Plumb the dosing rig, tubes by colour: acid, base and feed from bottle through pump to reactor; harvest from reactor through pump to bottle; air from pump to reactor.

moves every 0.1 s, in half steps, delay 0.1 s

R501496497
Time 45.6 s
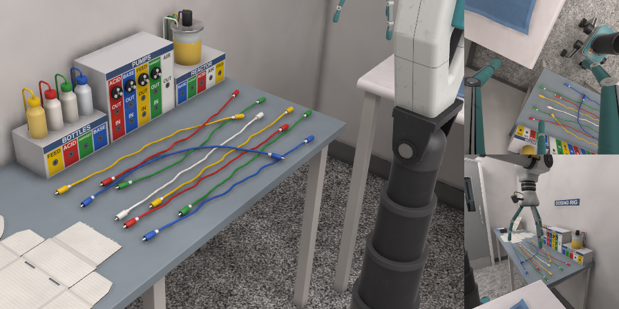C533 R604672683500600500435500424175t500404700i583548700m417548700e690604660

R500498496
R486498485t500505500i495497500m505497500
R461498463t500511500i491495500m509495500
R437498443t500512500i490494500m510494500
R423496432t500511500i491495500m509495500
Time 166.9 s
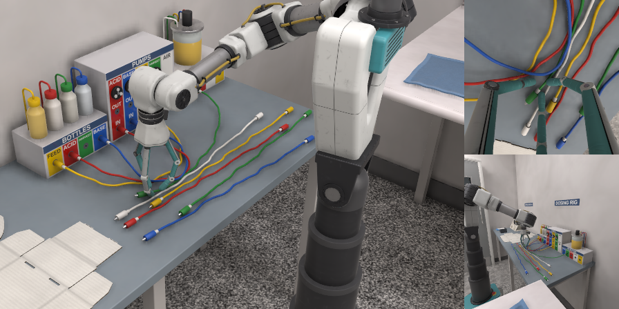C533 R461748587500600500571500429027t500479699i516510699m482510699e533660642

Ri504502501
hold
hold
Ri502501501
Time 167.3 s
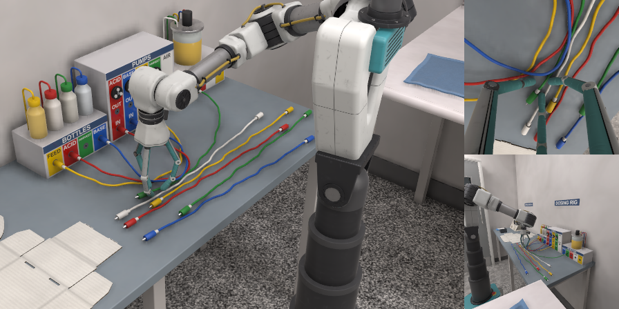C533 R462748587500600500571500429029t500480699i518511699m482511699e533660642

R501498497
R502488499
R507478502i502501501
R520464515i500500501
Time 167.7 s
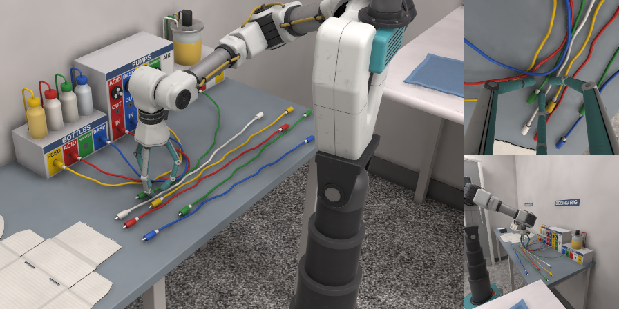C533 R462748587500600500571500429030t500480699i519511700m482511699e533660642

R537456528i498499500
R555458547e557468553
R567466558
R564478553
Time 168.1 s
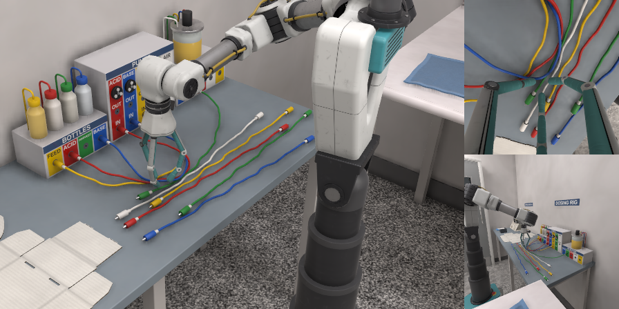C533 R468741593500600500571500429029t500480699i518511700m482511699e541655650

R551484540
R530490522
R514494510
hold
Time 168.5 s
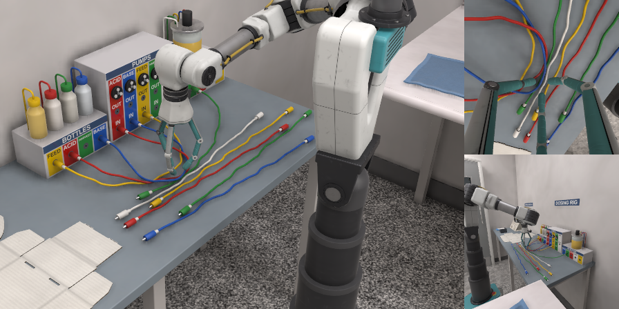C533 R476739599500600500571500429029t500480699i518511700m482511699e548653654

hold
hold
R482502478t500497500i502501499m498501500
R461504458500502500500
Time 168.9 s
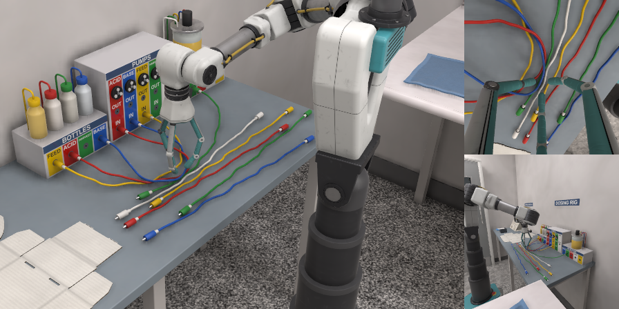C533 R475739598500600500571500429031t500478699i519511699m481511699e547653654

R436510434500506500500t500498500
R419512419500508500500
R409514410500508500500
R409516408500508500500
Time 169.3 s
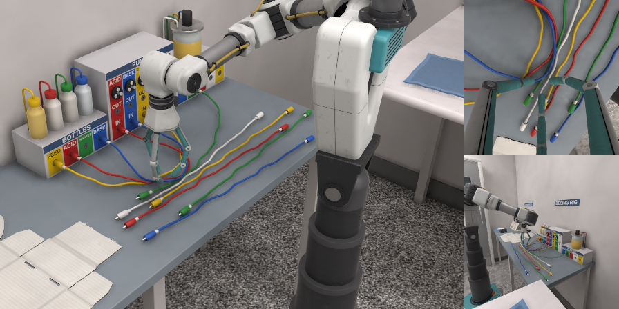C533 R461742586501600500568499427033t500477699i520512699m480512699e534657644

R424522422501508502500
R446532444
R474536471
R498534492
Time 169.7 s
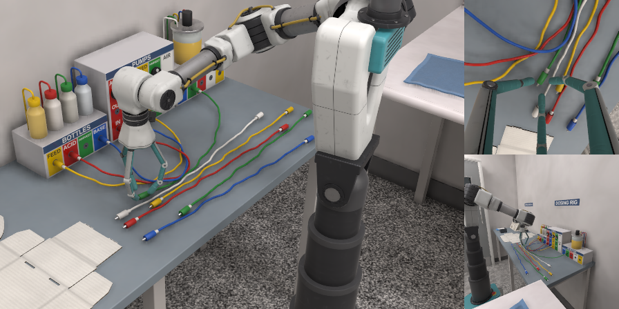C533 R453747577501600500566500425033t500477699i520512699m480512699e524661634

R516522511
R529510524
R540504531
R545502536i505500502
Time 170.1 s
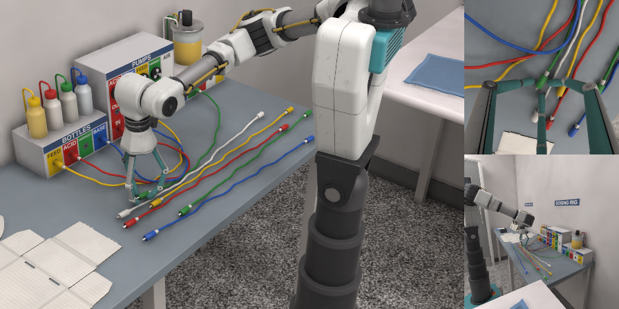C533 R456749580500600500566500425030t500477699i514511697m480512699e527662636

R543502534i507500503
R537502528i509501503
R525502517i510501504
Ri511502504
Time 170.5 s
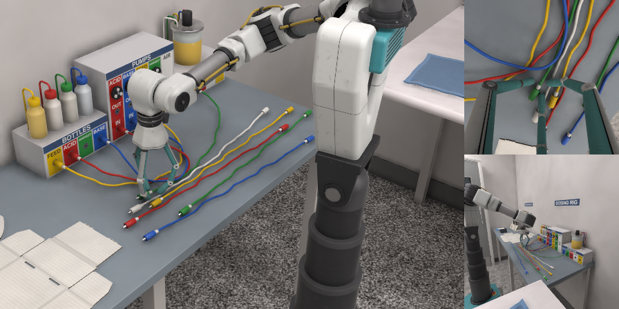C533 R461748585500600500566500424030t500477699i515510698m480512699e533661641

Ri512502504
Ri512503504
Ri513503504
Ri514503503
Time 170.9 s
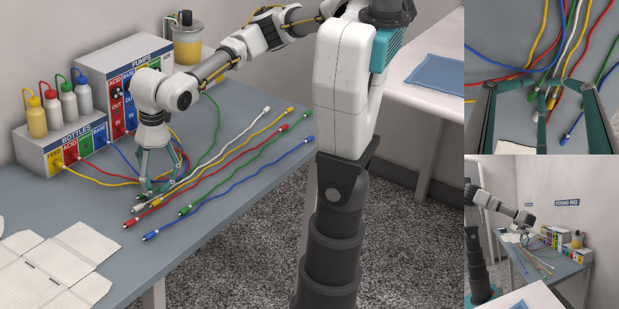C533 R462748585500600500566500424030t500477699i516510699m480512699e533661641

R504502501t500505500i500498502m504498500
R503498503502498499500i497498501
R501496504t500505500m504497500
Rt500505500i496497500m504497500
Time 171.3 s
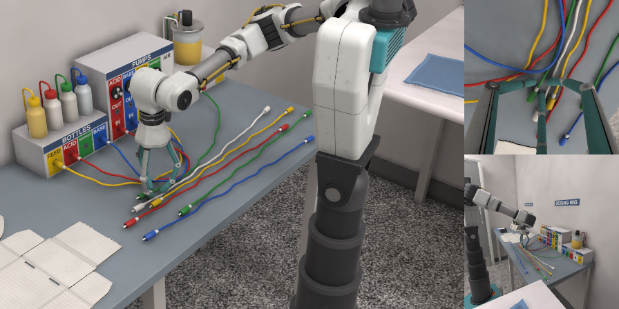C533 R462748586500600500566500425022t500483699i514509700m484509699e533661642

R498500501500498500500t500505500i496496500m504498500
R500502500t500505500i496496500m504498500
R501506497t500505500i496497500m504498500
R501508497t500505500i495496500m504498500
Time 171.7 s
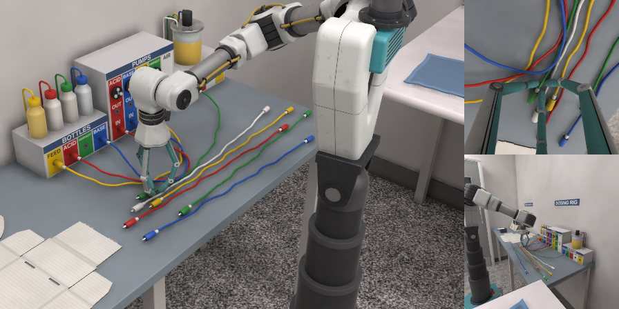C533 R462748586500600500567500425012t500489699i511508700m489507699e533661642

R501510497t500505500i499499500m504498500
Rt500505500m500499500
Rt500506500
Rt500506499i500499500
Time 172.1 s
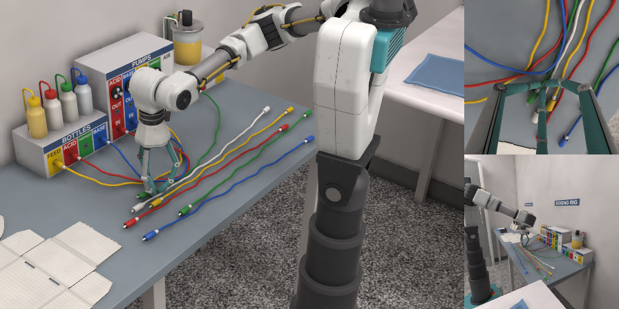C533 R462748586501600500567500426010t500492700i511508699m490508700e533661641

R501504496t500507499i501499500
R501494496t500506498i497496499m505495498e499492504
R506482492t500509496i491493497m510492496
R511466484t500513494i486490495m515489493
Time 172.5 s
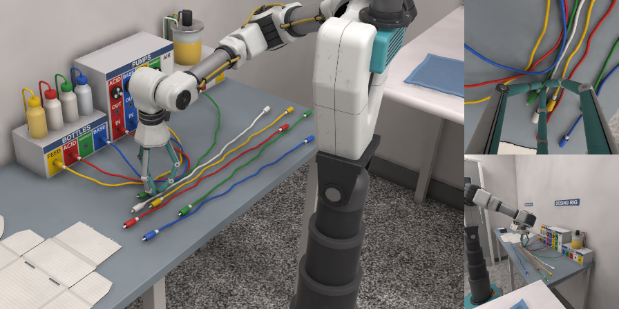C533 R462748586501600500567500426009t500494700i511508699m491508700e533660642

R518458477t500510496i490493497m510491496
R519458475t500508497i493495498m505493498
R515470480t500507498i494497498m502494499
hold
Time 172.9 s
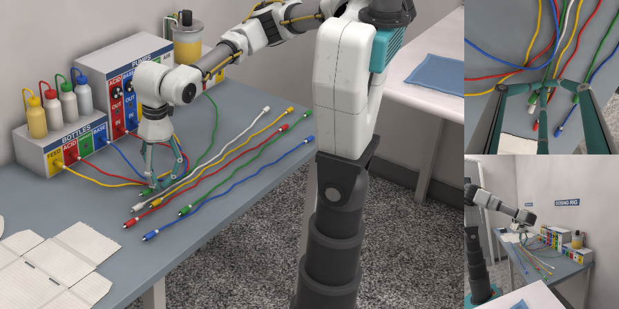C533 R465742583500600500567500425006t500494700i511507699m494507699e533658643

R504492494
Ri494496498m503494498
hold
hold
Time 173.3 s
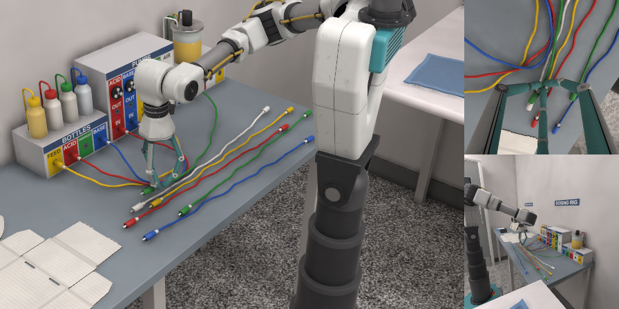C533 R465741582500600500567500425006t500493700i511507699m494507699e533658643

hold
hold
R503490510500506500500
R504480524501514502500
R506464551501526502500
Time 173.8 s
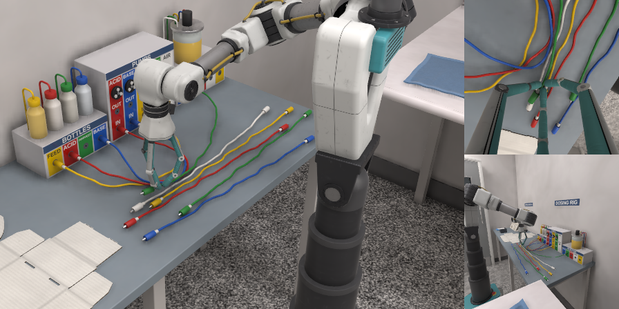C533 R465740583500600500566500424006t500493700i511507699m494507699e534657644

R508452571503536501500
R512444587503542501500
R512440595503546503500
R513444599501548504500
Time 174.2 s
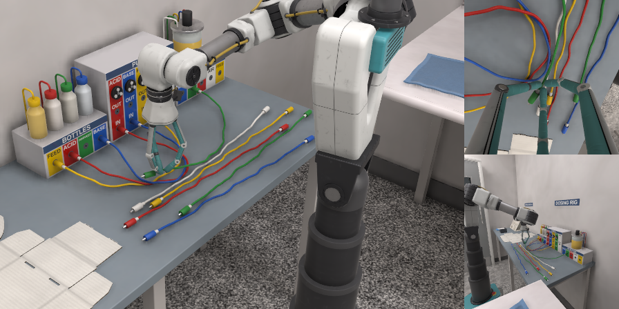C533 R466733595499600501549501413006t500493700i511507699m494507699e541653651

R513450599501548504500
R512462601501548504500
R513476603503548503500
R513488603503548503500
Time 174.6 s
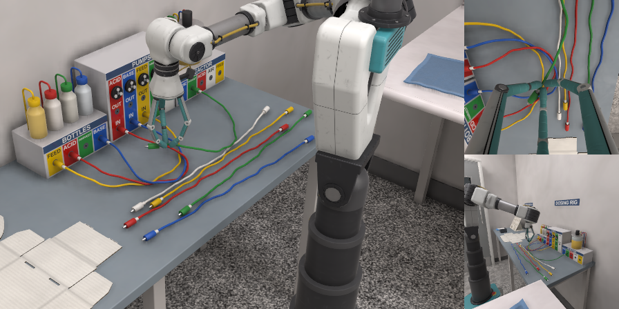C533 R468725614497600502520503402006t500493700i511507699m494507699e551649657

R513494605501548504500
R513498605501548504500e556484524
R513502605501548504500e553484521
R513512603502548506500e552490517
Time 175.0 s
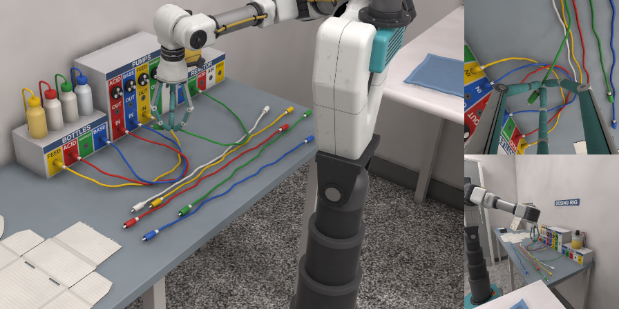C533 R470725630496600503496503400006t500493700i511507699m494507699e560647661

R512524601500548506500e546498512
R512534601500548506500
R512540601500548506500
R511544599500546506500
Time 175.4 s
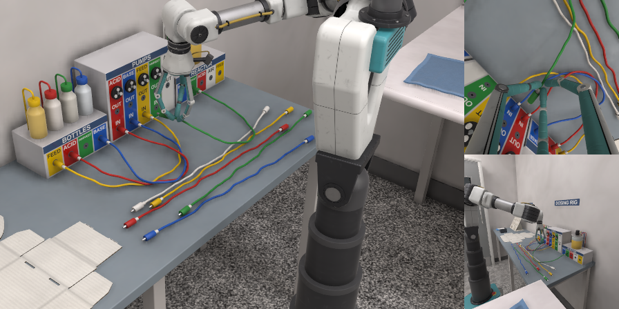C533 R472729647494600505469502405006t500493700i511507699m495507699e566647662

R508546596500544506500
R500548584501536504500
R489546569501526504500
R481536546501516502500
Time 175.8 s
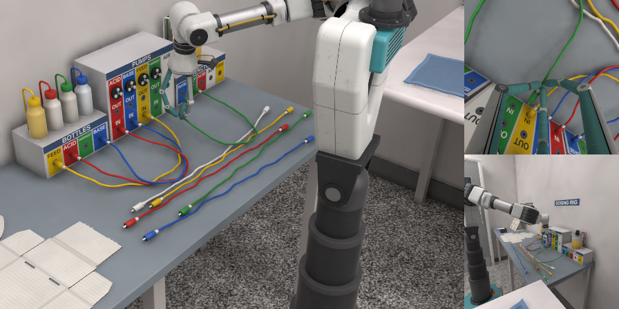C533 R472738664492600506446501416006t500493700i511507699m495507699e568649662

R480526528
R485512513
hold
hold
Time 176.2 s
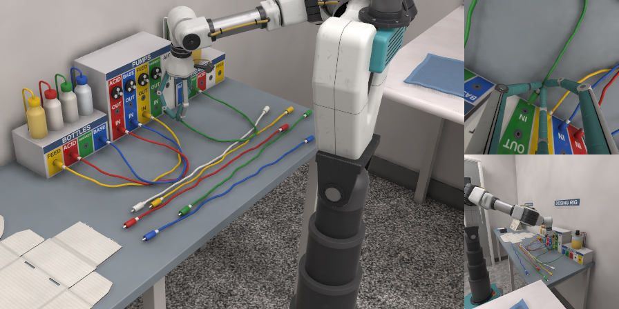C533 R469742668492600506443500418006t500493700i511507699m495507699e565651661

hold
hold
R497492499504500505500
R493488498504502507500
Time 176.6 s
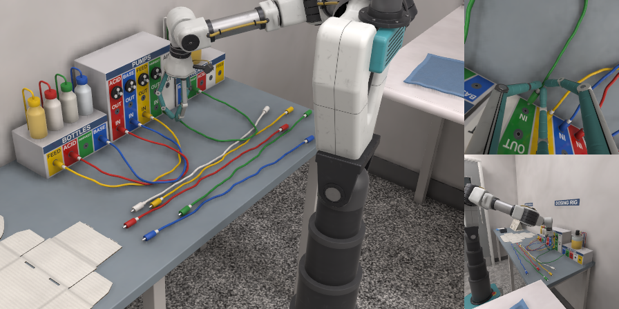C533 R469742669491599507443500418006t500493700i511507699m495507699e566651661

R490488501504502507500
R489490504
R487494506
R487496506
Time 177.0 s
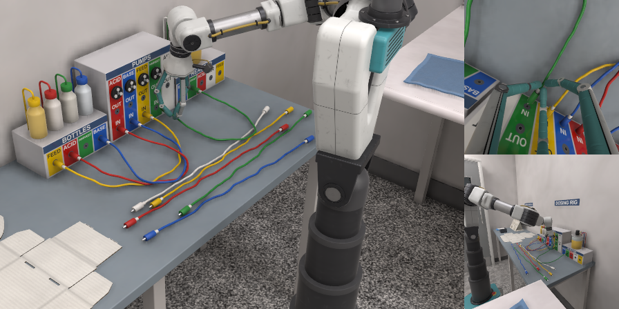C533 R467741669489599508442500418006t500493700i511507699m495507699e566651661

R487496506
R486496509
R488496508503500501500
R492496502503498503500
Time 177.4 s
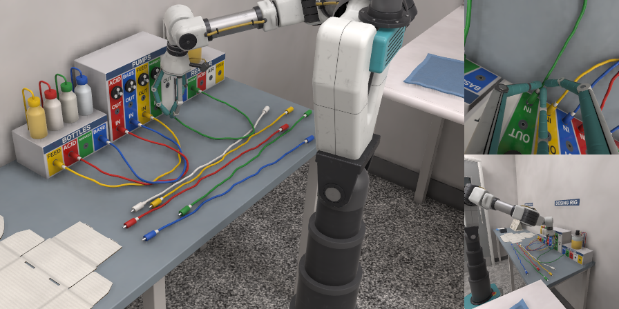C533 R465741671489599508442500418006t500493700i511507699m495507698e564651660

R494494502507498508500t500508497
R498494501510496511500t500509496i492495497m503493498
R500494500514496517500t500510496i490494496m504493498
R502494499516496516500t500511496i489493496m505492497
